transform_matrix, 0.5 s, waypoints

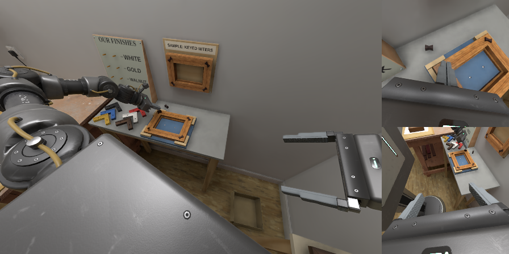R 326 -75 343, -8 79 -61, 97 20 14, 110. L 479 526 76, 60 -30 -74, -45 -89 0, 0. Camera 113 42 609, 52 35 -78, 55 -83 0
right matrix: -0.234 0.969 -0.079 0.326 0.582 0.205 0.787 -0.075 0.779 0.138 -0.612 0.343; gripper: 0.110
left matrix: 0.659 -0.454 0.599 0.479 -0.339 -0.891 -0.303 0.526 0.671 -0.003 -0.741 0.076; gripper: 0.000

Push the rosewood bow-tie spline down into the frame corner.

left matrix: 0.660 -0.455 0.598 0.479 -0.339 -0.891 -0.304 0.526 0.671 -0.002 -0.741 0.069
